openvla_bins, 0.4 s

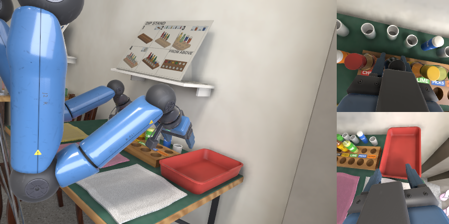R 37 90 767, 25 55 80, 88 22 -43, 70. L -160 64 1160, 30 74 60, 73 23 -65, 42. Base. Camera 384, 15 -97 -19

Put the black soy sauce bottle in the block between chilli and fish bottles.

128 128 128 128 128 128 190 127 134 129 128 128 128 101 128 128 128
